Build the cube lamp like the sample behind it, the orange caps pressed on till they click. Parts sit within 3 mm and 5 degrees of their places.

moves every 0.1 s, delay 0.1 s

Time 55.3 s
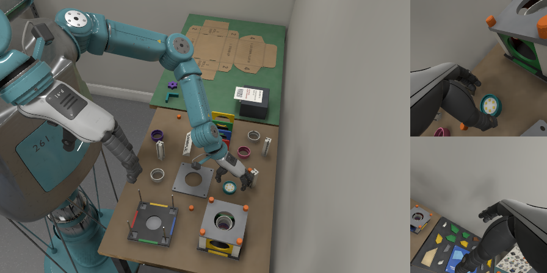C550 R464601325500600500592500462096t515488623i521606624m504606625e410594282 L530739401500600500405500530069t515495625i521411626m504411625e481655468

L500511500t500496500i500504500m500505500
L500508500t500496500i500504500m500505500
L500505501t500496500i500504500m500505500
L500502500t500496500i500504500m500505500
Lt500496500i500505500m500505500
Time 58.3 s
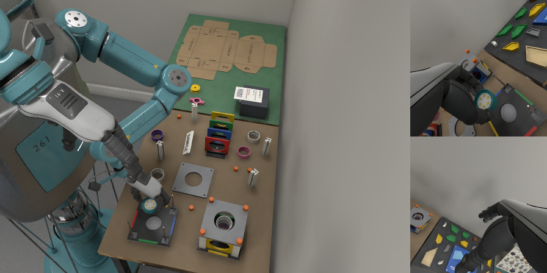C550 R464601325500600500592500462096t515488623i521606624m504606625e410594282 L467713367500600500404500529041t516483624i521427626m504428625e481660436

L500501500
L500510500502500499500
L500520500504500498500
L499528499505500498500
L499532499504500498500e493510492
L500534500503500499500
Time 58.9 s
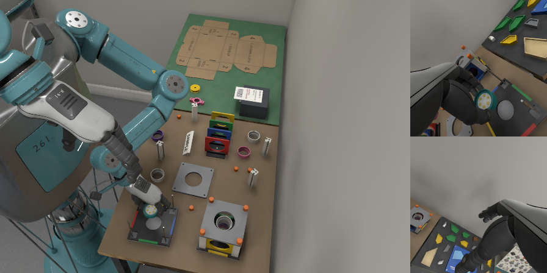C550 R464601325500600500592500462096t515488623i521606624m504606625e410594282 L467722367503600506404501529041t516483624i521427626m504428625e479664434

L500534500503501499500
L499530500
L500524500
L500516500
L500510500
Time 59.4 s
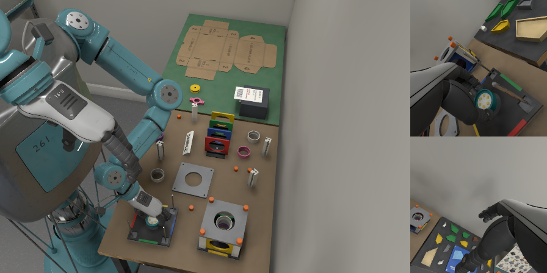C550 R464601325500600500592500462096t515488623i521606624m504606625e410594282 L467738367504599509405501530041t516483624i521427626m504428625e475670432

L500504498
L499501497499500500500
L499501498497500501500
L500503500495500501500e502499506
L501504502493499502500
